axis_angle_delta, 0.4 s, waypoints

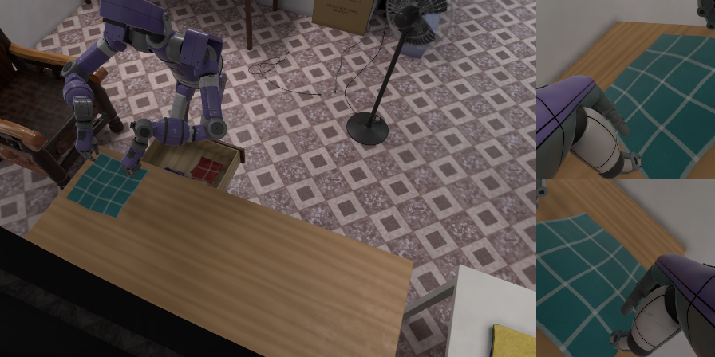R 562 -134 863, 3 2 -100, 96 26 4, 11, tips 15 29 124, 15 66 125, 6 44 74, -10 41 66. L 558 71 862, 4 -1 -100, -96 28 -4, 13, tips 15 -27 125, 15 -67 125, 7 -44 75, -10 -41 66. Base. Camera 1109 913 2184, -48 -19 -86, -39 92 1

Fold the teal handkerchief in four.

right position: 0.7 -0.5 -3.2; rotation: -0.07 0.17 -0.98 11.6; gripper: 1.3; thumb: 0.0 -0.1 0.0; index: 0.0 0.1 0.0; middle: 0.0 0.0 0.0; ring: 0.0 -0.1 0.0
left position: 0.6 -0.4 -3.2; rotation: 0.03 0.19 0.98 12.2; gripper: 1.3; thumb: 0.0 0.0 0.0; index: 0.0 0.0 0.1; middle: 0.0 0.0 0.0; ring: 0.0 0.0 0.0
base: 0.0 0.0 0.0
